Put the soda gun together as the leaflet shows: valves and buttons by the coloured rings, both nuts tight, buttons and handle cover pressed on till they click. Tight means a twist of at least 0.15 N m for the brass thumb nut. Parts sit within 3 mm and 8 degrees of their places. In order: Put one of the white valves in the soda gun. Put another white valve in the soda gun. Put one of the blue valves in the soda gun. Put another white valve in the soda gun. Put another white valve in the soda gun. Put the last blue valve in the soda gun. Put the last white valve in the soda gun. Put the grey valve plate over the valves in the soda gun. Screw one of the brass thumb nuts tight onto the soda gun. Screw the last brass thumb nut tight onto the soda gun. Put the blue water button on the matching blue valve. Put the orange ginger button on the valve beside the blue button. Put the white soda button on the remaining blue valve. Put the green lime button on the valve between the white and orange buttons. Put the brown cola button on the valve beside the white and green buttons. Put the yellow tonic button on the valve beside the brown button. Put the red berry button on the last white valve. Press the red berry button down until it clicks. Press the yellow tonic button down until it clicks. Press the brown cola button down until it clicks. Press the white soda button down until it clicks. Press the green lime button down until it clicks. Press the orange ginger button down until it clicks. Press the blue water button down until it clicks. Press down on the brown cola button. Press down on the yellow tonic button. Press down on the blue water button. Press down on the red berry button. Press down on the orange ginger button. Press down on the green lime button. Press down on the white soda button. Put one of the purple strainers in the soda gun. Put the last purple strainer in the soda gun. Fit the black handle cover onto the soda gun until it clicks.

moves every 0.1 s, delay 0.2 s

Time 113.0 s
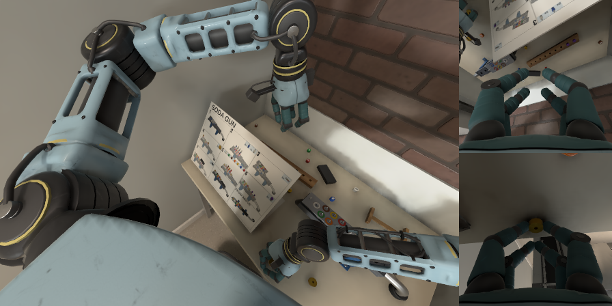C553 R531657257471594483551500414018t519484631i519518631m481505631r481493631e608566243 L539573331527596504484500599019t519518631i519482631m481483631r481517631e449535332

hold
R500493499
R501485500500501500500
R506475501500504500500
R512468504500508500500
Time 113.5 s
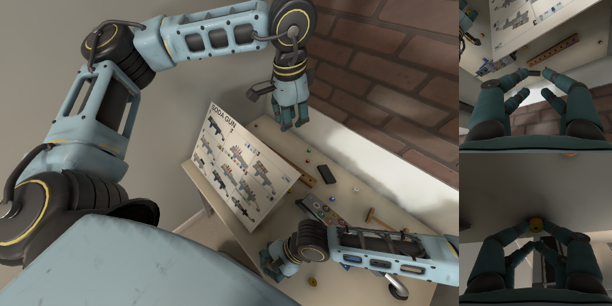C553 R531657257471594482551500414018t519484631i519518631m481505631r481493631e608566243 L539573331527596504484500599019t519518631i519482631m481483631r481517631e449535332

R523464507500513500500
R534463511500518500500t500504499i500493498m500493497r500507498
R544463514500522500500t500505498i500491497m500492496r500508496
R551464517500526500500t500506498i500490497m500491496r500509496
R554466519500529500500t500507498i500489496m500489495r500510495
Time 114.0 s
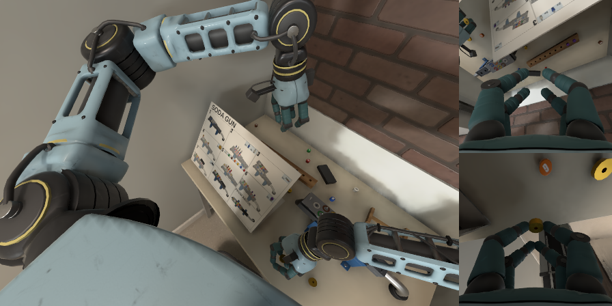C553 R537646259469594486540500409018t519484631i519518631m481505631r481493631e614558235 L539573331527596504484500599019t519518631i519482631m481483631r481517631e449535332

R556468520500531500500i500488495m500488494r500511494
R557471520500531500500t500508497i500487495r500512494e508486447
R559473520500531500500m500488494
R559478520500529500500i500488496
R558482519500526500500
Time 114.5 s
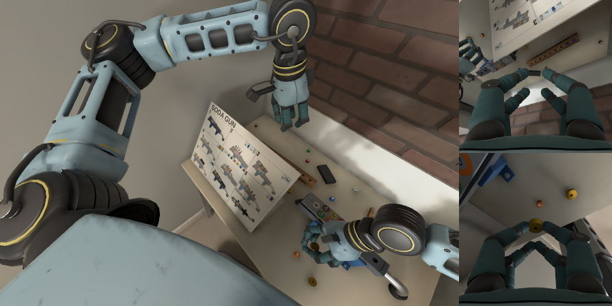C553 R560632267466594500500500400017t519484631i519517631m481505631r481493630e621551212 L539573331527596504484500599019t519518631i519482631m481483631r481517631e449535332

R554487517500522500500
R548491515500517500500
R538495512500512500500t500506498i500489496m500490495r500510496
R529497509500508499500t500505499i500491497m500491496r500508497
R517499506500505499500t500502499i500495498m500495497r500505498
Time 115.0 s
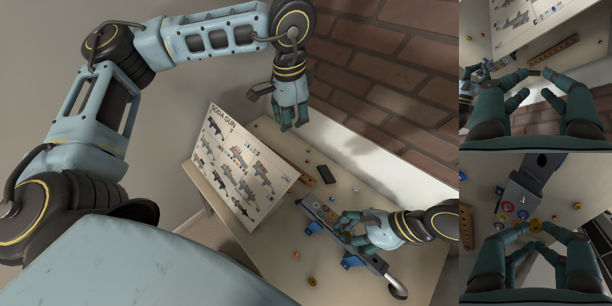C553 R581626275467594511468500405017t519485630i519517631m481505631r481493630e621550199 L539573331527596504484500599019t519518631i519482631m481483631r481517631e449536332

Rt500503499m500495498r500505498
hold
hold
R499499499
hold
R499500499500498500500
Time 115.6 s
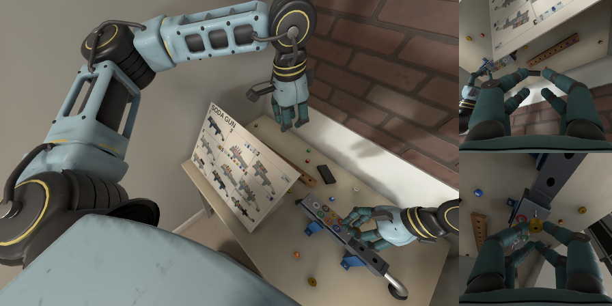C553 R588626277468594513463500407018t519484631i519518631m481505631r481493631e621550198 L539573331527596504484500599019t519518631i519482631m481483631r481517631e449535332

R499501499500490500500
R500503499500483500500
R500505499500483500500
R500506499
R499505499
R499504498
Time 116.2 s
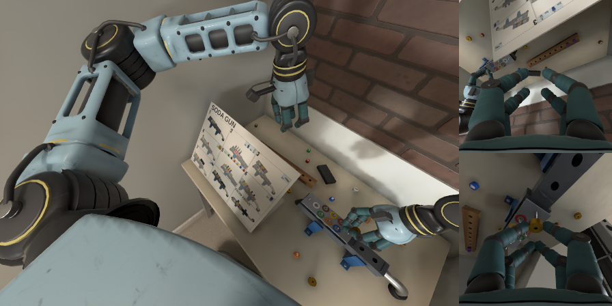C553 R588627277466594508477500403018t519484631i519518631m481505631r481493631e621550200 L539573331527596504484500599019t519518631i519482631m481483631r481517631e449535332

hold
hold
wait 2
R498500500500501500500
R498502501500502500500e500497503
R498503501500506500500
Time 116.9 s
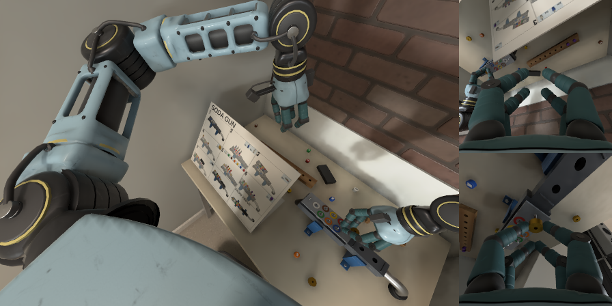C553 R588628276466594507479500402018t519484631i519518631m481505631r481493631e621550201 L539573331527596504484500599019t519518631i519482631m481483631r481517631e449535332

R499503501500509500500
R499503500500512500500
R500503501500513499500
R500502500500511499500
hold
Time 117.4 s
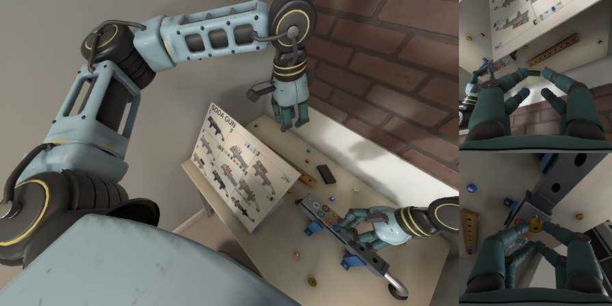C553 R588629277466594510472500404018t519484631i519518631m481505631r481493631e621550201 L539573331527596504484500599019t519518631i519482631m481483631r481517631e449535332

hold
hold
hold
hold
hold
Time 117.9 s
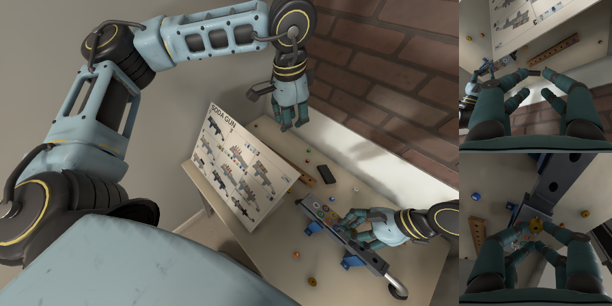C553 R588630277468594513463500407018t519484631i519518631m481505631r481493631e621550200 L539573331527596504484500599019t519518631i519482631m481483631r481517631e449535332

hold
R498499499
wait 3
R499502500
R499504500
R499505500
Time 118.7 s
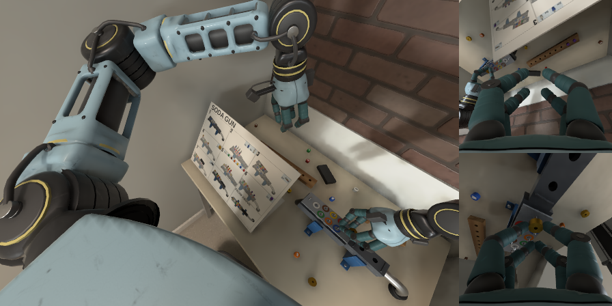C553 R588630277468594513463500407018t519484631i519518631m481505631r481493631e621550200 L539573331527596504484500599019t519518631i519482631m481483631r481517631e449535332

R499505499
hold
hold
hold
hold
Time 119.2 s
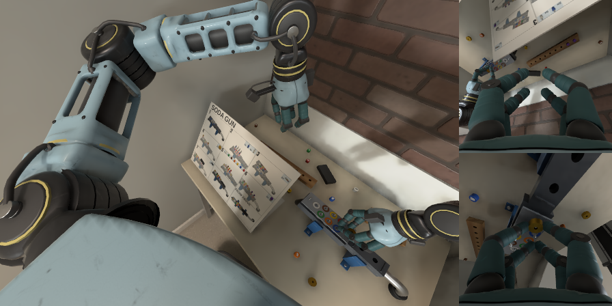C553 R588632277468594513463500407018t519484631i519518631m481505631r481493631e621551201 L539573331527596504484500599019t519518631i519482631m481483631r481517631e449535332

R499499501500513500500
R500500502500527500500
R502500502500545500500
R503500502500557500500e497501483
R504499502500565500500
R505499502500570500500
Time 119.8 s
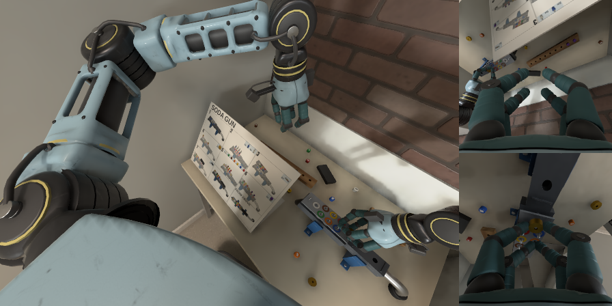C553 R588632278472594519443500418018t518484631i519518630m481505631r481493631e621551198 L539573331527596504484500599019t519518631i519482631m481483631r481517631e449535332

R505499501501573501500t500505498i500493498m500492496r500507497
R506499500501574501500t500506498i500492498m500491496r500508496
R506499499501574500500t500507498i500491497m500490495r500510496
R505499497501574500500t500508498i500490497m500489495r500511495
R505499496501574500500t501508497i500488496m500488494r500512494
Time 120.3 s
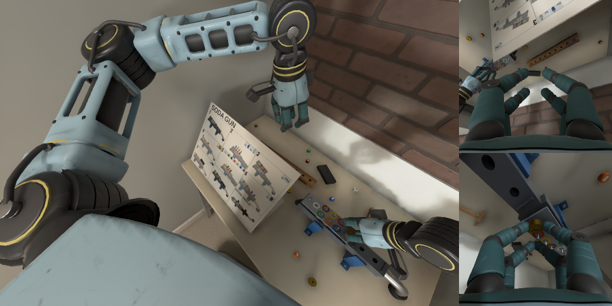C553 R592632279501594534400500504017t518484631i519517630m481505631r481493631e620553195 L539573331527596504484500599019t519518631i519482631m481483631r481517631e449535332

R504499495501575500500
R503499494500575500500e499506544
R501499493500575500500e497507544
R500499492500574499500e495507542
R499499492500574499500e494507537
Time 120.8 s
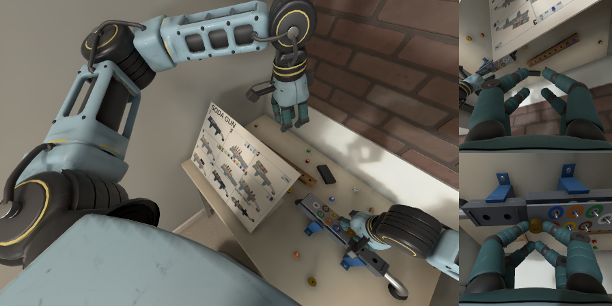C553 R595632277528594518449499586016t519485630i519517631m481505631r481493630e621555207 L539573331527596504484500599019t519518631i519482631m481483631r481517631e449535332

R497499492500574500500e493505533
R496499492500574500500e494504526
R494499493500574500500e495506519
R493499494499574500500e496508513
R493499495499574500500e497507508
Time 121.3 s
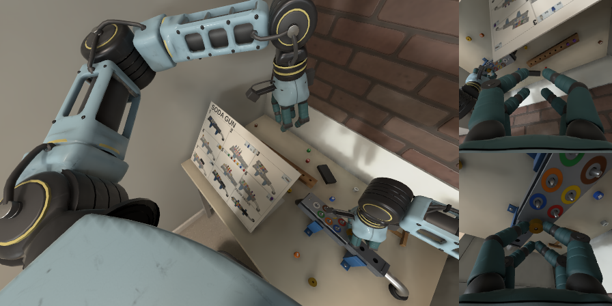C553 R595632274532594489534499594016t519485630i519517631m481505631r481493630e619557220 L539573331527596504484500599019t519518631i519482631m481483631r481517631e449535332

R492499496500573500500
R492499498500573500500
R491499499500573500500
R492499500500573500500
R492499502500573500500e504503480
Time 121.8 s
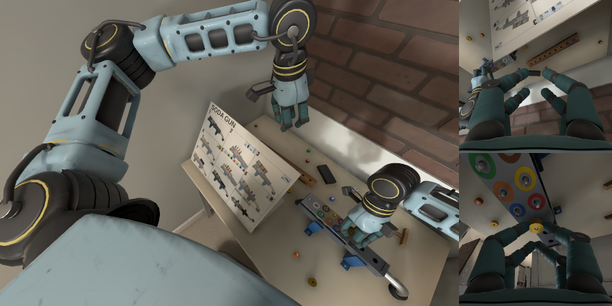C553 R592632272508594467597500523017t519485630i519517631m481505631r481493630e618560222 L539573331527596504484500599019t519518631i519482631m481483631r481517631e449535332

R493499503500571500500e504501478
R494499503500567501500e504500475
R495499503500558501500e503500477
R496499503500547501500e502500480
R497499502500531500500
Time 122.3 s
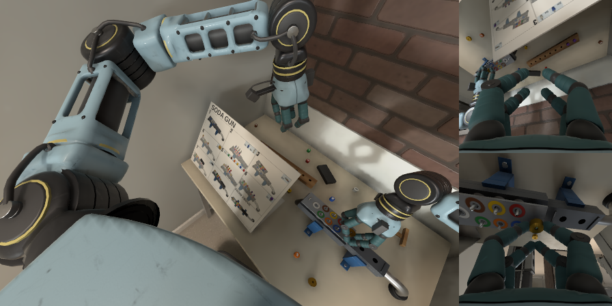C553 R588632273475594477568500427017t519485630i519518631m481505631r481493630e620561215 L539573331527596504484500599019t519518631i519482631m481483631r481517631e449535332

hold
Rt499505499i501489496m500490495r500510496
Rt499506498i501488495m500488494r500511495
Ri501489496m500490495r500510495
Ri501488496m500488494r500511495
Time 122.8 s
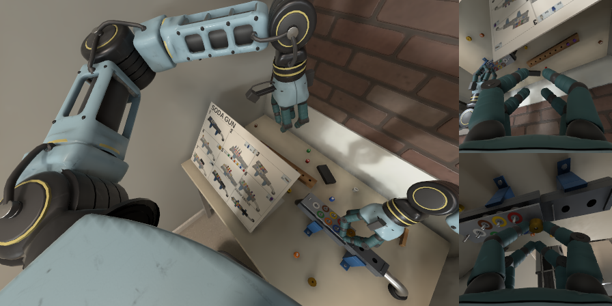C553 R588632274469594487539500408017t519485631i519517631m481505631r481493631e620561209 L539573331527596504484500599019t519518631i519482631m481483631r481517631e449536332

Rt500505498i501491497m500491496r500509496
R498498499t500502500i500497499m500497499r500503499
R498496499500497500500t500499500i500501500m500501500r500499500
R499490497500486500500t500497500i500503500m500503500r500497500
R500485495500471500500t500495500i500505500m500505500r500495500
R502486494500453500500t500490500i500510500m500516500r500486500
R503491494500439500500t500495500i500506500e497497528
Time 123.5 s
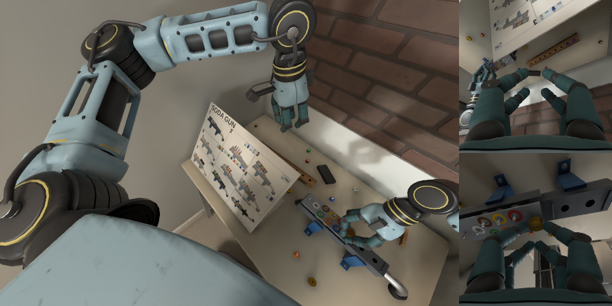C553 R588631274469594485545501411021t518482631i519519631m481507631r481491631e620561209 L539573331527596504484500599019t519518631i519482631m481483631r481517631e449535332

R505496496500430499500t500499500i500501500m500512500r500490500e496496531
R507499497500425499500i500497500
R507499498500423499500t500501500
R507499499499422499500r500499500
R507499500500421499500e497493514
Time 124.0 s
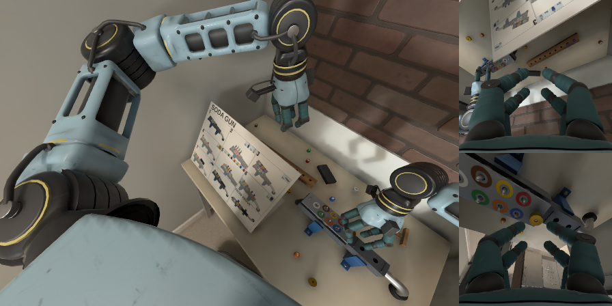C553 R590628272488594469593500464032t518477631i519525631m481522631r481478631e619559217 L539573331527596504484500599019t519518631i519482631m481483631r481517631e449535332

R507499502500421499500
R506500504500421500500
R505500505499421499500
R503500506499421499500e504491487
R502499507500422499500
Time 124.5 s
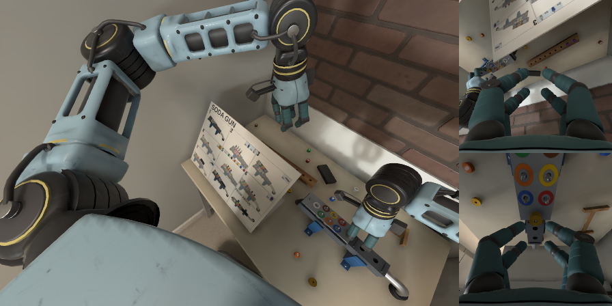C553 R594628273524594477570500572030t518477631i519523631m481523631r481477631e619557222 L539573331527596504484500599019t519518631i519482631m481483631r481517631e449535332

R500499507500422500500
R498499507500422500500
R497500507500421499500e505494459
R495499506500421499500e502494459
R494500505500421499500e501495456
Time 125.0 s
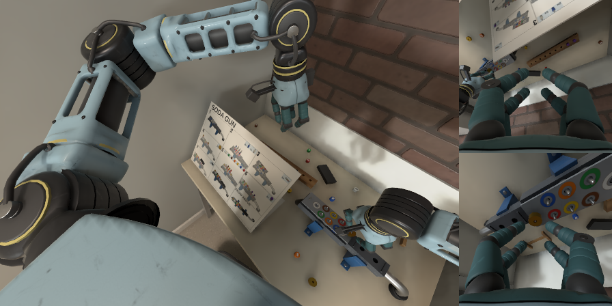C553 R595628276533594506483499599030t518477631i519523631m481523631r481477631e621554213 L539573331527596504484500599019t519518631i519482631m481483631r481517631e449535332

R492499504500421499500e499496459
R491499503501421500500
R491499501501421500500
R492499500501421500500
R492499498501421500500
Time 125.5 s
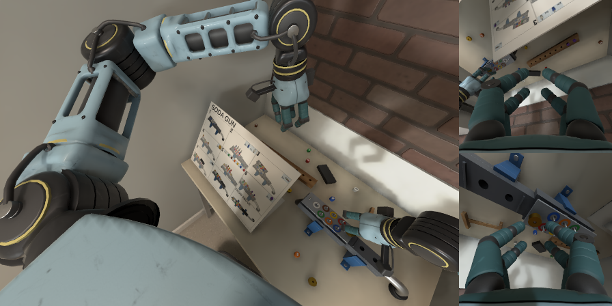C553 R592628279511594531406500533030t518477631i519523631m481523631r481477631e621553198 L539573331527596504484500599019t519518631i519482631m481483631r481517631e449535332

R492499497502421500500
R492499496502421500500e503497515
R493499494502423500500e504496524
R494500494501427500500e502496530
R495502494501437500500e502498530
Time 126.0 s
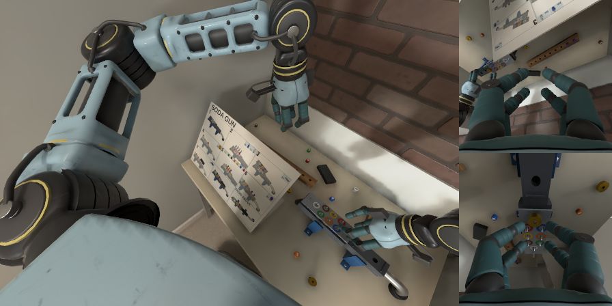C553 R589628278478594525424500435030t518477631i519523631m481523631r481477631e620552194 L539573331527596504484500599019t519518631i519482631m481483631r481517631e449535332

R497506494500449501500e501500528
R498508496500467500500
R498509497500482500500
R499507498
hold
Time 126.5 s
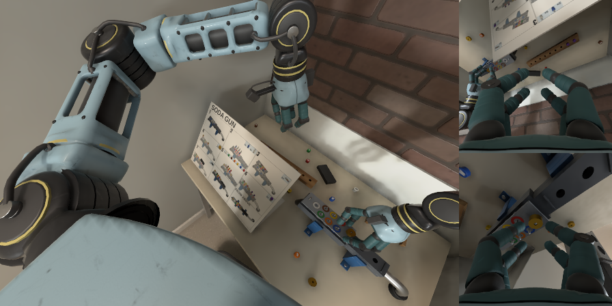C553 R587630276466594501497500400030t518477631i519523631m481523631r481477631e621552204 L539573331527596504484500599019t519518631i519482631m481483631r481517631e449535332

hold
R499500499
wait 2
R499499500500501500500t500505500i500496500m500495500r500505500
R499499500500502500500
Ri500496500m500495500r500505500
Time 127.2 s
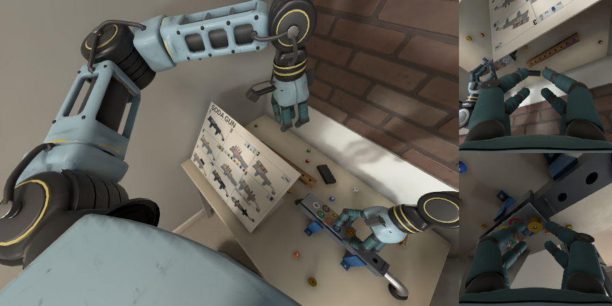C553 R587632275466594500501500400030t518477631i519523631m481523631r481477631e621552205 L539573331527596504484500599019t519518631i519482631m481483631r481517631e449535332

R499500500500503500500t500504500i500496500m500495500r500504500
R499500499500504500500t500501499i500498499m500497499r500503499
R499500500500507500500t500505498i500492497m500492497r500508497
R499499501500517500500t500509497i500486495m500487495r500513495
R500499502500529500500t500510497i500486495m500487495r500513495
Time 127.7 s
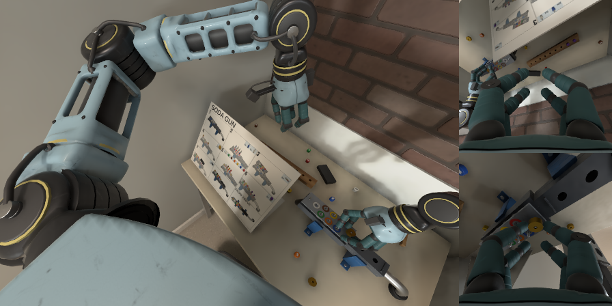C553 R587632276466594501498500400021t518482631i519519631m481516631r481483631e621552205 L539573331527596504484500599019t519518631i519482631m481483631r481517631e449535332

R501499504500545500500t500511497i500485495m500490496r500510496
R502499504500556500500i500485495
R503499505500565500500e499500477
R504499504500569500500t500509497i500487496m500496499r500504499e498499481
R505499504500572501500i500486495m500495498e497500486
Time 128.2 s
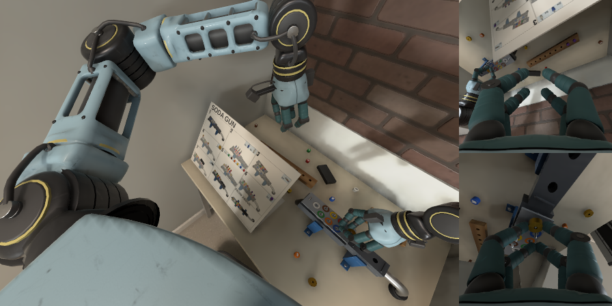C553 R588632277471594517451500413017t518484631i519517630m481506627r481494627e621553199 L539573331527596504484500599019t519518631i519482631m481483631r481517631e449535332

R505499503501573501500i500487496m500496499e499501494
R506499501501573501500t501508497i500488496m500497499r500502499
R506499500501573500500t501507497i500489496m500499499r500501499
R506499498501573500500t501507498i500491497m500499500
R506499497501574500500t500506498m500500499r500499500
